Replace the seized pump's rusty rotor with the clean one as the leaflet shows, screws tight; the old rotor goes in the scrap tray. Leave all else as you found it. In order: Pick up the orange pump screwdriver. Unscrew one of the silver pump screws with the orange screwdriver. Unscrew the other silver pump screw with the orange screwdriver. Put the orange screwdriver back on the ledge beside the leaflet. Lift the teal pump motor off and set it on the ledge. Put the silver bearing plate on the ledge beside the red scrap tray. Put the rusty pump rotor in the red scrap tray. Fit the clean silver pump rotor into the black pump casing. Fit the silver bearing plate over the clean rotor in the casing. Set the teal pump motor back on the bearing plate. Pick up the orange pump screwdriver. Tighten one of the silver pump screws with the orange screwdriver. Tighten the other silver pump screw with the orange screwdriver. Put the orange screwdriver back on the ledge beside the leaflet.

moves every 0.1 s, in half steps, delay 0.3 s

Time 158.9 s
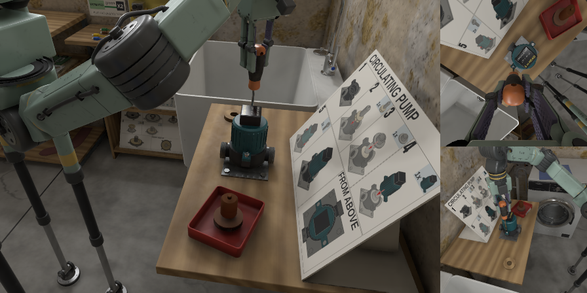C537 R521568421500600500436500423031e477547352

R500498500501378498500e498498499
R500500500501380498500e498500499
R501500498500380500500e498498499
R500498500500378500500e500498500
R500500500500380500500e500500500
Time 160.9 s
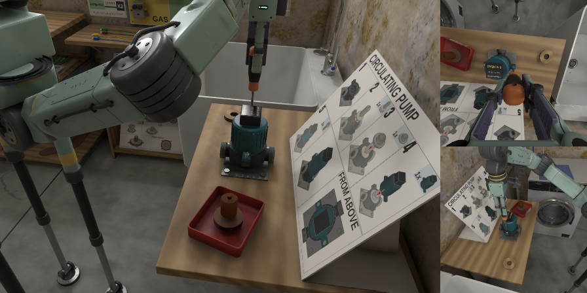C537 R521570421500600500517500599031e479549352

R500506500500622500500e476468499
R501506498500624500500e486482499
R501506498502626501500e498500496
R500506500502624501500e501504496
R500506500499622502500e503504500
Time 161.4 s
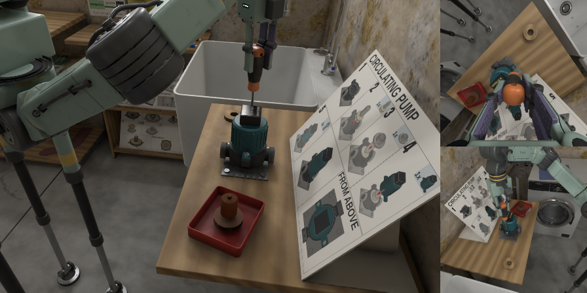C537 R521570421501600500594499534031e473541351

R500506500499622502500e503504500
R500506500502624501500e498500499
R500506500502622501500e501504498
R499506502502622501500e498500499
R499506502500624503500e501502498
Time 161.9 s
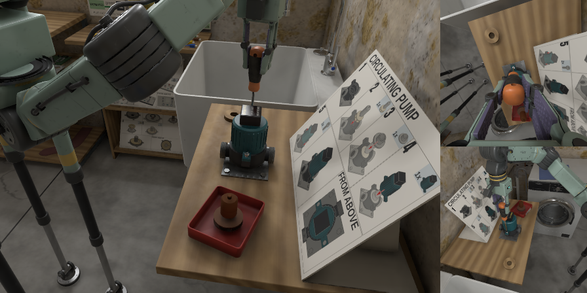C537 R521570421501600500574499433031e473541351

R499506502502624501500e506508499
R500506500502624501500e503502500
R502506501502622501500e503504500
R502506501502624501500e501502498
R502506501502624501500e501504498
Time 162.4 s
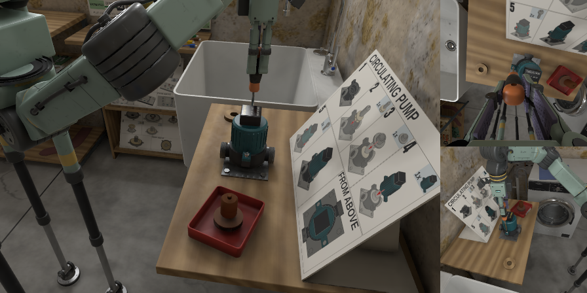C537 R521570421501600500486500401031e473541351

R502506501502624501500e505508497
R502506501500626500500e498500496
R502506501500616500500
R500506500501576498500
R500506500501532498500
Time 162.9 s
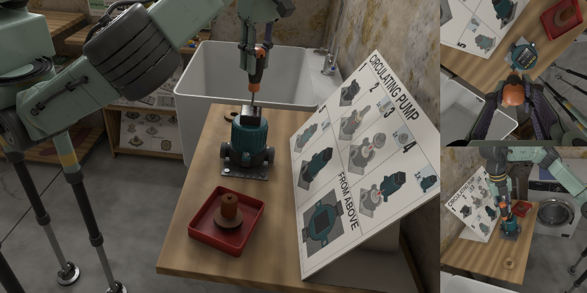C537 R521570421500600500406500466031e473541351

hold
hold
R503498500
R503492500502492501500
R501490498500452500500
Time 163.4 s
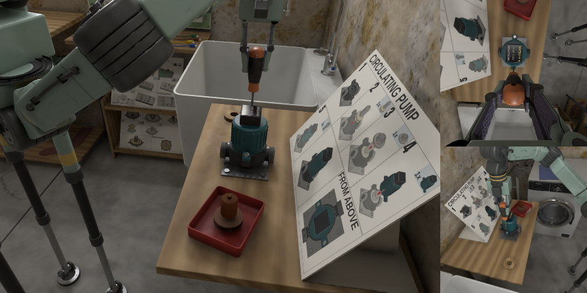C537 R521570421500600500400500510031e471538351

R498494499501408498500
R498500499500386500500e528542500
R500500500500378500500
R502500501500378500500
R500500500500382500500
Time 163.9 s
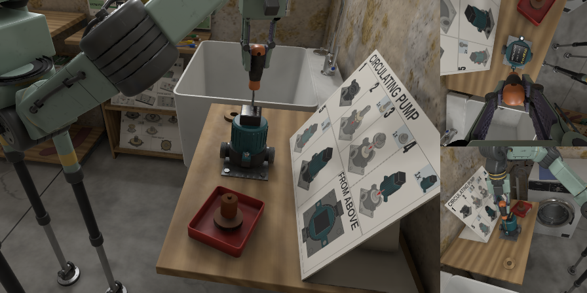C537 R521568421500600500405500467031e474543351

R500500500500380500500e512518502
R502500501500378500500e503506500
R502498501498376499500e500498503
R500500500498380499500e500500500
R500500500500378500500e500500500
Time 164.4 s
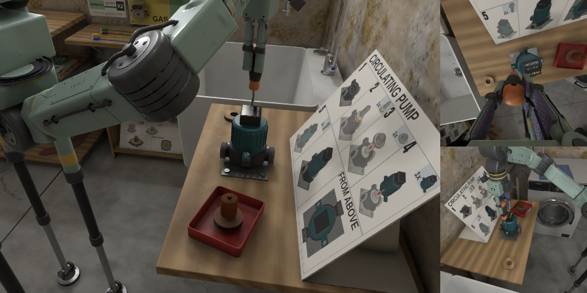C537 R521569421500600501496500400031e479549352

R500500500500380500500e500500500
R499500502500378500500e500500500
R499500502500382500500e500498500
R499498502500380500500e500500500
R500500500500380500500e500500500
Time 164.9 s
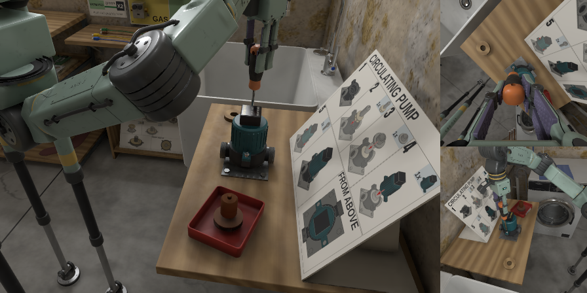C537 R521569421500600500581500441031e479549352

R500500500500380500500e500498503
R500500500500380500500e499498502
R500498500500378500500e500500500
R500498500500380500500e500500500
R499500502500380500500e500500500
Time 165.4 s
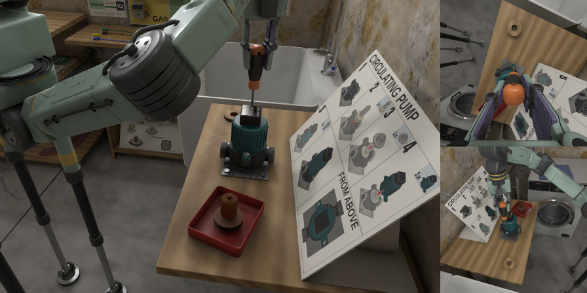C537 R521569421500600500585500553031e479549352

R499502502500386500500e500500500
R500506500500424500500
R498512499500476500500
R500512500500544500500
R500506500500592500500
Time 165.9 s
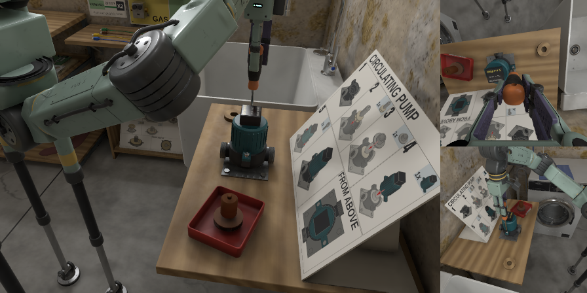C537 R521569421500600500510500600031e479549352

R503506500500618500500
R501506498502624501500e470458496
R501506498502624501500e477468497
R500506500499622502500e488484498
R502506501499622502500e502500501
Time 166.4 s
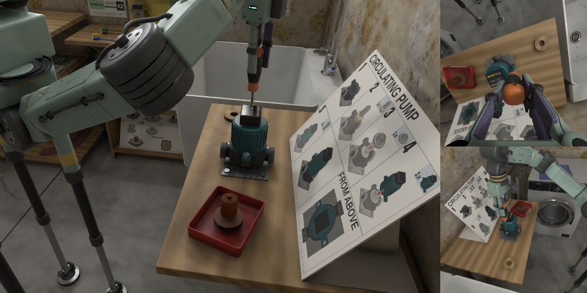C537 R521570421500600500572500570031e475543351

R500506500499624502500e497496500
R501506498500624500500e501502498
R498506499502624501500e504508498
R500506500500622503500e500504500
R500506500500626503500e503504500
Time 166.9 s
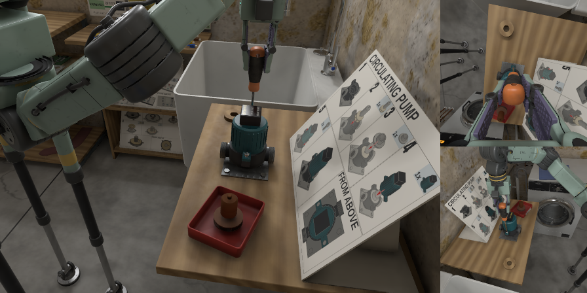C537 R521570421501600500595499470031e473541351

R500506500500622503500e500500497
R500506500502622501500e501502498
R499506502502622501500e504510498
R499506502502622501500e501504498
R499506502502624501500e504504498
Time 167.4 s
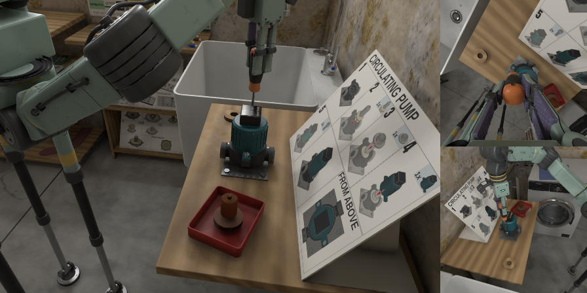C537 R521570421501600500528500404031e473541351

R499506502502622501500e500502497
R502506501502622501500e501504498
R502506501502624501500e501504498
R502506501503622500500e498500496
R502506501503614500500
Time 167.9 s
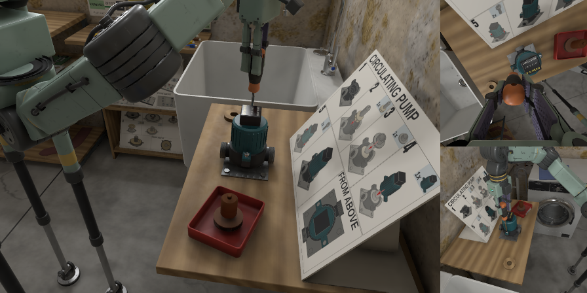C537 R521570421501600499429500430031e473541351

R502506501503576500500
R502506501501534498500
hold
hold
R502498501
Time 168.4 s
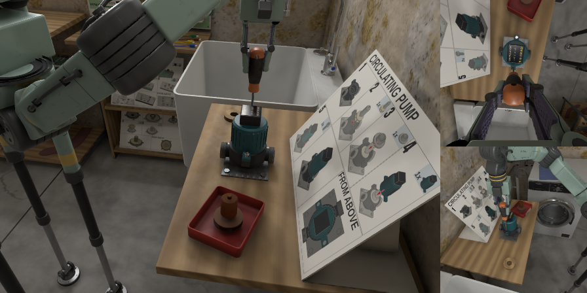C537 R521570421500600500400500508031e471538351

R502492501502492501500
R501490498500452500500
R500494497501408498500
R500500497501384498500e531544496
R500500500500378500500
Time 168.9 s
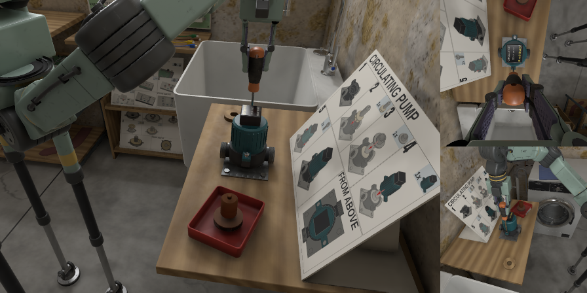C537 R521569421499600500400499505031e472539352

R502500501499380502500
R502500501500380500500
R502500501500380500500e512516504
R500500500500378500500e503504502
R500500500500380500500e499498502
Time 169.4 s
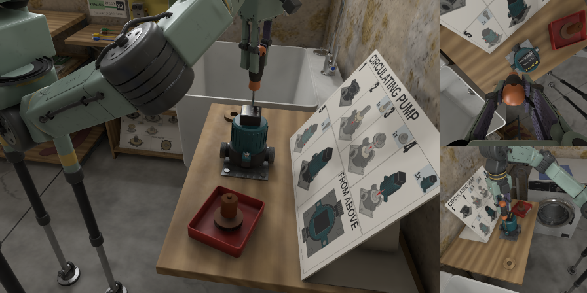C537 R521569421500600500444500417031e479549352

R500500500500378500500e500500500
R502500501500376500500e500498500
R500498503500376500500e498500499
R499500502501380498500e500500500
R499500502501378498500e500500500
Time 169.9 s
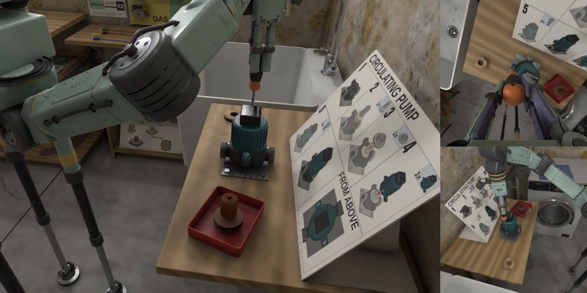C537 R521569421500600500547500412031e479549352

R500500500500380500500e500500500
R499498502500380500500e500498503
R499498502500380500500e500500500
R497500500500380500500e500500500
R498500499500378500500e500500500
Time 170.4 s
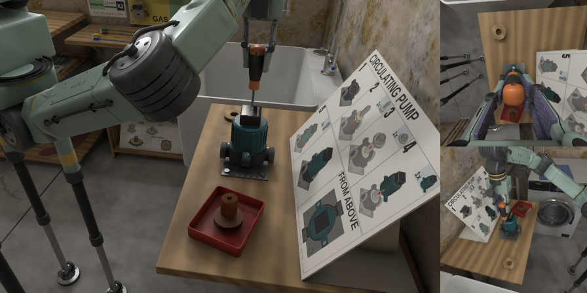C537 R521569421500600500600500501031e479549353

R498500499500378500500e498500499
R500498500500380500500e499496502
R500500500500386500500e500500500
R500508500500424500500
R500514500500478500500
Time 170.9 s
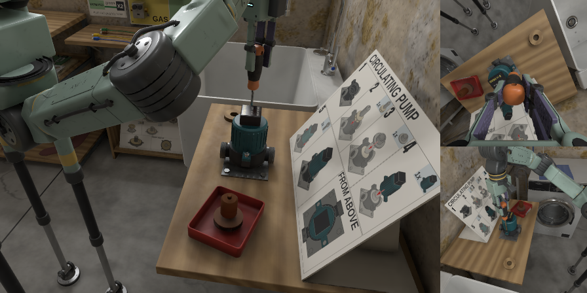C537 R521569421500600500537500593031e479549352

R500512500500544500500
R500506500500592500500
R500506500500616500500
R503506500500622500500e471458495
R503506500500626500500e477468497
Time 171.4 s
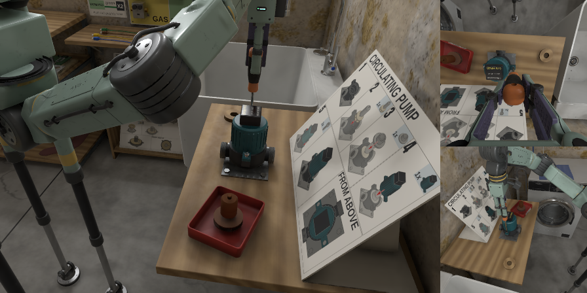C537 R521570421500600500526500597031e478548352

R501506498499624502500e487484500
R501506498499624502500e498500499
R501506498499624502500e497496500
R500506500499622502500e501502498
R498506499499622502500e498500499
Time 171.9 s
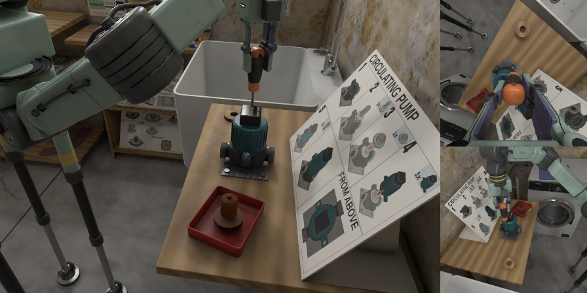C537 R521570421500600500597500523031e473541351

R498506499500622503500e500502497
R498506499500624503500e504508498
R500506500500624503500e503504500
R500506500500624503500e503504500
R499506502502624501500e501504498
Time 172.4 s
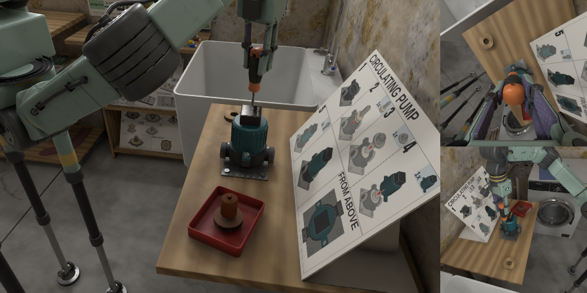C537 R521570421501600500567499425031e473541351

R499506502502624501500e501504498
R499506502502624501500e504508498
R499506502502624501500e502504497
R499506502502622501500e500504497
R502506501502624501500e500504497
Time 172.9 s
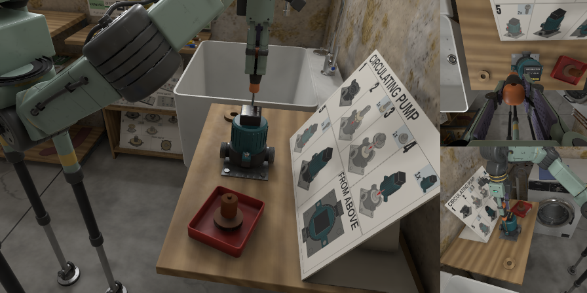C537 R521570421501600499464500407031e473541351

R502506501503622500500e498500496
R502506501503616500500
R502506501503578500500
hold
hold
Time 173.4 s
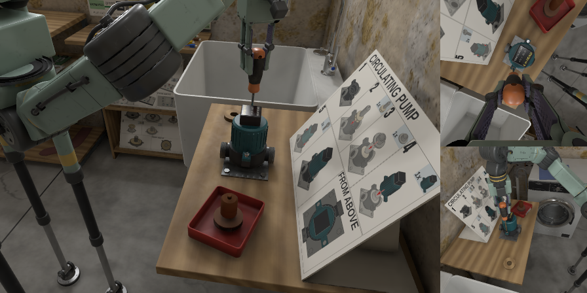C537 R521570421500600499401500486031e472539351

hold
R502498501
R500492500501494498500
R500490500501454498500
R500494497501408498500e524534496
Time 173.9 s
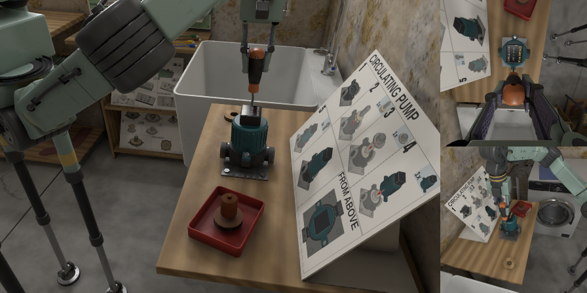C537 R521570421500600499400500509031e471538351

R501500498500384500500
R501502498499380502500
R500500500499380502500
R502498501500380500500
R502500501500378500500e513520506
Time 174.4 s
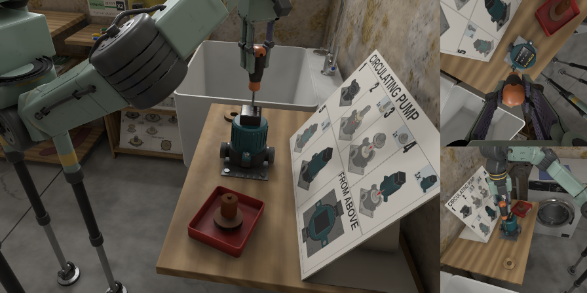C537 R521569420500600500421500439031e476545351

R502500501500380500500e503506502
R500500503500378500500e499500502
R500500503500380500500e498500499
R502500501500380500500e500500500
R500498500500378500500e500500500
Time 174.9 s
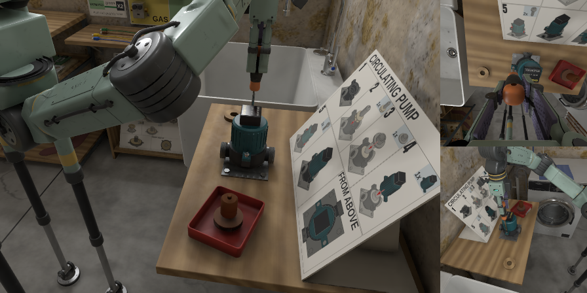C537 R521569421500600500518500402031e479549352

R499500502500378500500e500500500
R499500502500378500500e500500500
R499500502500380500500e500500500
R499500502500378500500e500500500
R499498502500380500500e498500499
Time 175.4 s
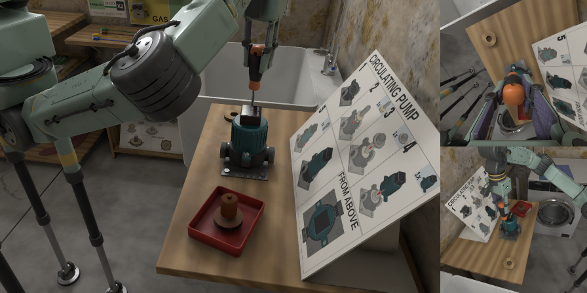C537 R521569421500600500595500469031e479549353

R497498500500380500500e498500499
R498500499500378500500e498500499
R498500499500378500500e500500497
R498500499500380500500e498500496
R498500499500386500500e498498499
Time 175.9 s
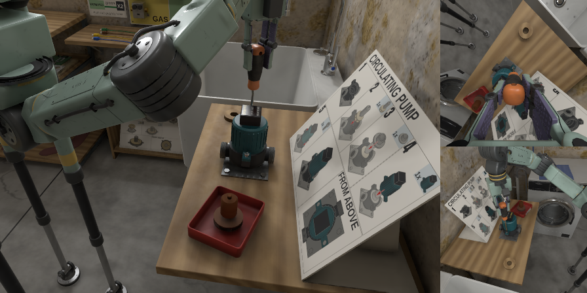C537 R521569421500600500572500570031e479549353

R500508500500428500500
R500512500500478500500
R500510500500542500500
R502506501500592500500
R502506501500616503500
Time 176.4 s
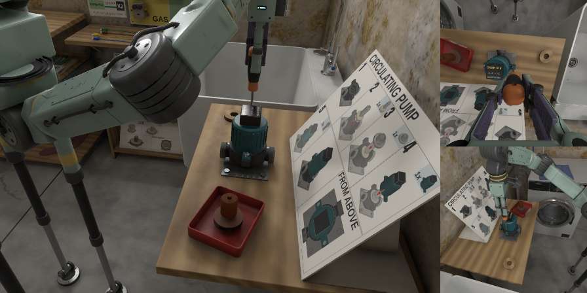C537 R520570421501600500509500600031e479550352

R503506500500624503500
R503506500500626500500
R501506498500624500500e486480499
R501506498499624502500e498500499
R501506498499622502500e500500500
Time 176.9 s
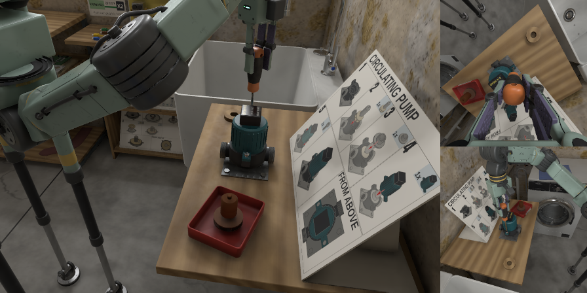C537 R521570421500600500584500554031e474542351

R501506498499624502500e501502498
R498506499499622502500e500502497
R498506499500624503500e501502498
R498506499500622503500e500502500
R500506500500624503500e500502500
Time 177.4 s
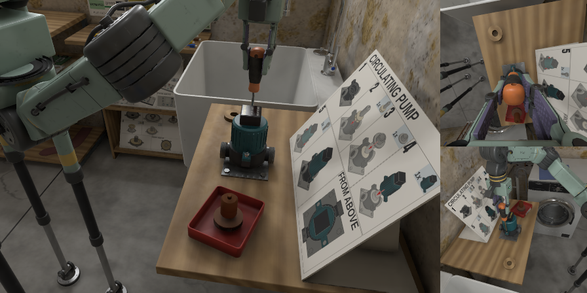C537 R521570421501600500587499450031e473541351

R500506500500624503500e504506501
R499506502500624503500e504506498
R497506500502622501500e500502497
R499506502502624501500e501504496
R499506502503624502500e500500497
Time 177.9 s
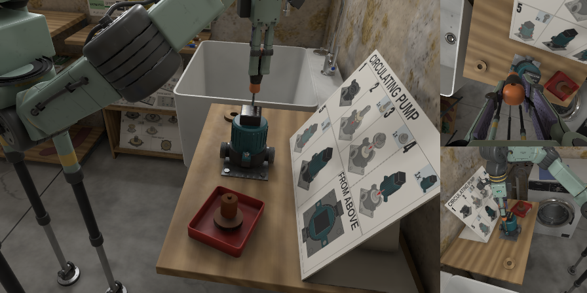C537 R521570421501600499497499400031e473541351

R500506503503624502500e501504498
R500506503502624501500e504510498
R502506501502622501500e502506497
R502506501503614500500
R500506500503574500500
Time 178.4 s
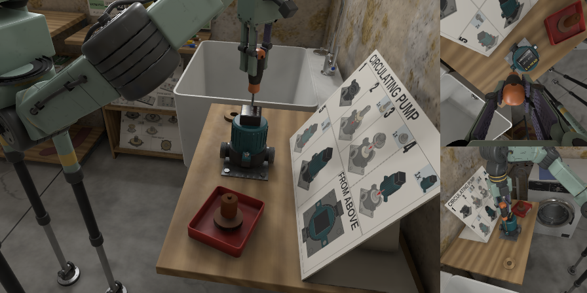C537 R521570421500600499410500456031e473541351

hold
R502506501
hold
R502504501
R502498501
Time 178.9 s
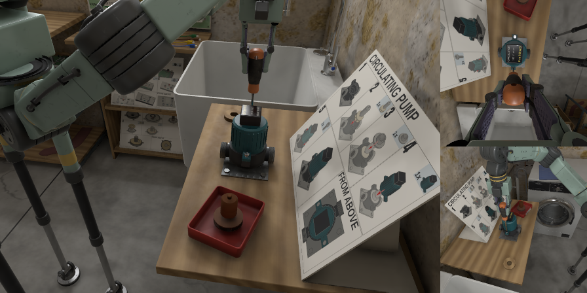C537 R521570421500600500400500509031e471538351

R502492501500494500500
R500490500501454498500
R498494499501408498500e524534496
R500500497500384500500
R501502498499378502500
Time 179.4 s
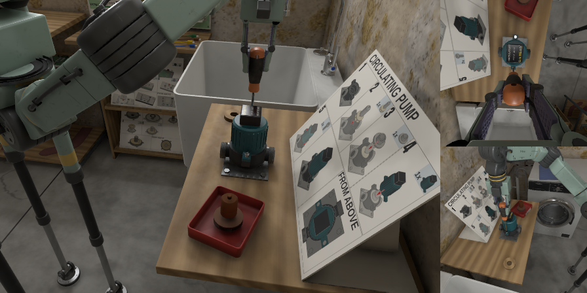C537 R521569421500600500400500497031e472539351

R500500500500378500500
R502498501500380500500
R502500501500380500500e512520504
R502500501500378500500e503506502
R500500500500380500500e500500500
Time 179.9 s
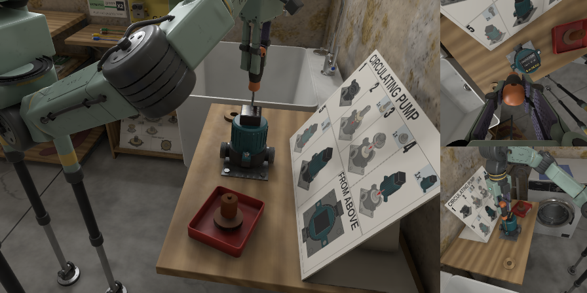C537 R521569421500600500464500407031e479549352

R500498500500378500500e499496502
R502500501500378500500e500500500
R500500503501380498500e500500500
R499500502501380498500e500500500
R499500502500380500500e500500500
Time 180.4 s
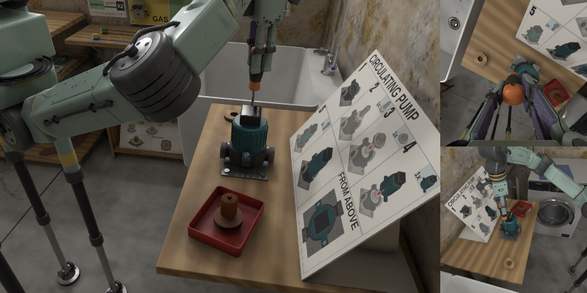C537 R521569421500600500557500418031e479549352

R500498500500380500500e502498504
R499500502500376500500e502500501
R499500502500380500500e500500500
R499500502500380500500e500500500
R498500499500380500500e500500500
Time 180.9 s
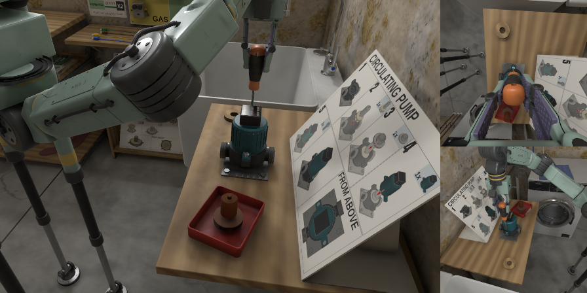C537 R521569421500600500599500513031e479550352

R498500499500380500500e498500499
R498498499500378500500e498500499
R500500500500388500500e498500499
R500508500500428500500
R500514500500480500500
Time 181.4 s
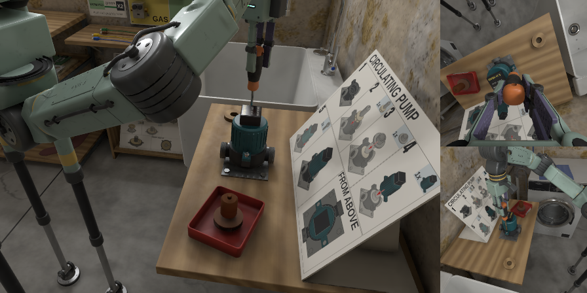C537 R521569421500600500526500597031e479550352

R500510500500542500500
R500506500500592500500
R502506501500616500500
R503506500500622500500
R503506500500622500500
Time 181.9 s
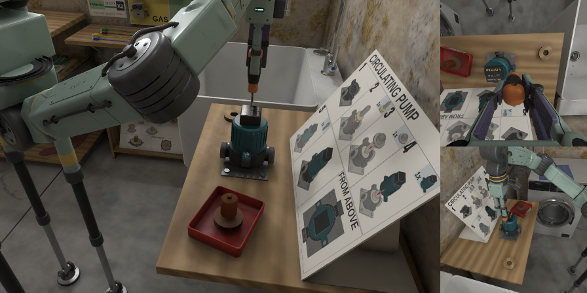C537 R521570421500600500535500594031e478548351

R501506498500624500500e484478498
R501506498500624500500e498498499
R501506498499622502500e500500500
R501506498500624503500e503504500
R498506499499624502500e498500499
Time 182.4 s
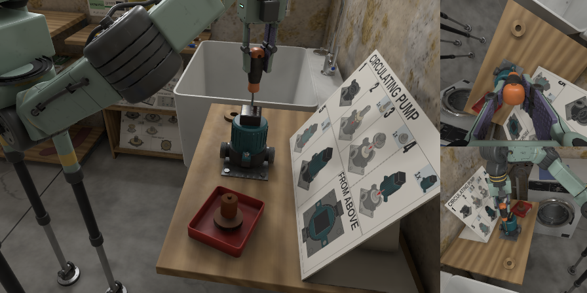C537 R521570421501600500599499513031e473542351

R498506499499624502500e498502499
R498506499500624503500e501502498
R500506500500622503500e501502498
R499506502500624503500e504506498
R499506502502622501500e503506500
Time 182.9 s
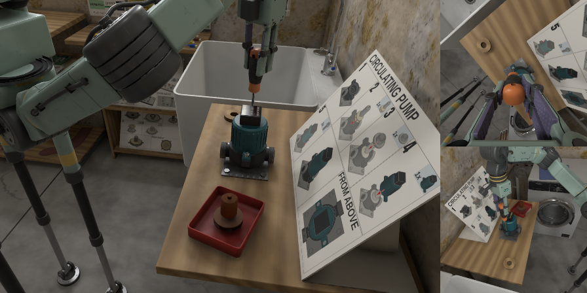C537 R521571421501600500549500413031e473541351

R499506502502622501500e500504497
R500506500502624501500e502506497
R499506502502626501500e500500497
R500506503502624501500e500504497
R500506503502624501500e497500498
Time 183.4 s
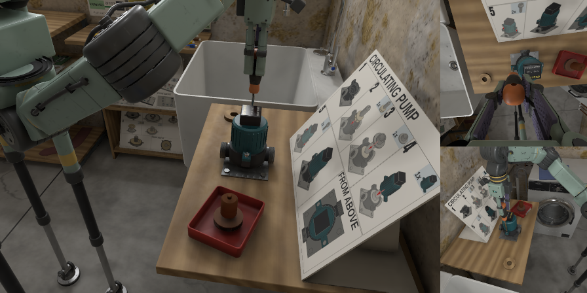C537 R521571421501600499455500411031e473541351

R502506501503624500500e500502497
R502506501503614500500
R502506501503576500500
hold
hold
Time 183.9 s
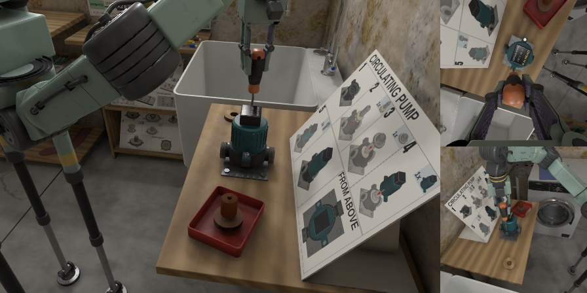C537 R521571421500600499400500496031e472540351

hold
R502498501
R502492501501494498500
R500490500501454498500e512518497
R498494499501410498500e524536496
R500500497500384500500
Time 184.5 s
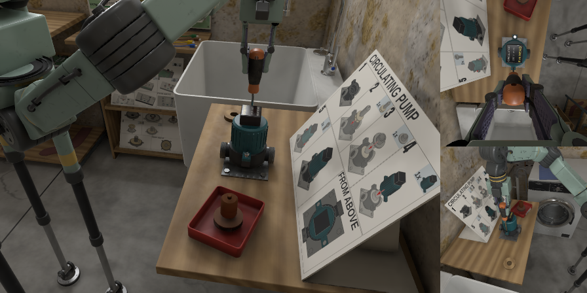C537 R521570421500600499400500508031e471538352

R501502498499380502500
R500500500499380502500
R502500501500382500500
R503500500500378500500e513518503
R503500500500378500500e504504501
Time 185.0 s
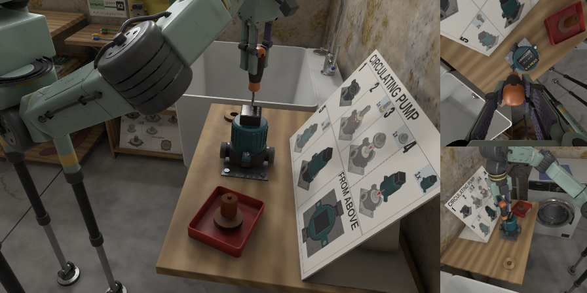C537 R521569421500600500435500424031e477547352

R500498500500380500500e500500500
R500500503500378500500e499500502
R500500503500378500500e499500502
R500500503500378500500e500500500
R499498502500380500500e500500500
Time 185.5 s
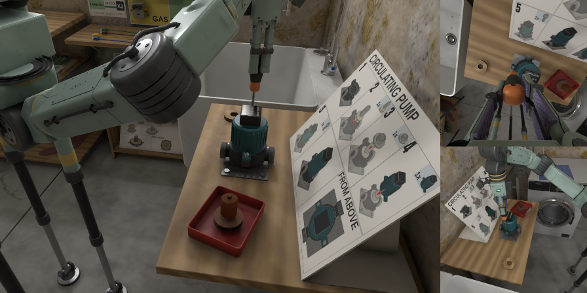C537 R521569421500600500538500407031e479550352

R499500502500380500500e500500500
R499500502500380500500e500500500
R499500502500380500500e500500500
R499500502500380500500e500500500
R500500500500378500500e498500499
